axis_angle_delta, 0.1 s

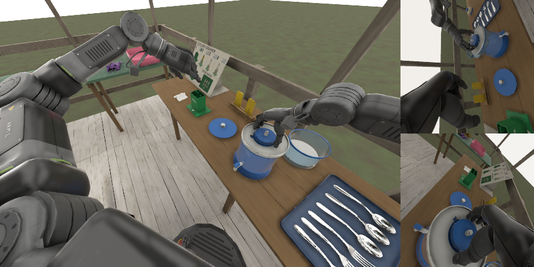R 487 -47 203, 0 -1 -100, 66 75 -1, 86, tips 15 -4 124, 21 97 126, 4 97 125, -13 97 122, -28 97 106. L 549 288 331, 60 -3 -80, 4 100 0, 45, tips 15 -6 125, 15 -87 126, 6 -44 74, -10 -41 65, -22 -39 60. Base. Head 24 45. Camera 94 34 580, 60 29 -74, 40 -91 -2

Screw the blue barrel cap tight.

right position: 0.1 -0.1 0.1; rotation: 0.02 0.01 1.00 20.5; gripper: 8.6; thumb: 0.0 0.0 0.0; ring: 0.0 0.0 0.0; little: 0.0 0.1 0.0
left position: 0.0 0.0 0.0; thumb: 0.0 0.0 0.0; index: 0.0 0.0 0.0; middle: 0.0 0.0 0.0; ring: 0.0 0.0 -0.1; little: 0.0 0.0 0.0
base: 0.0 0.0 0.0
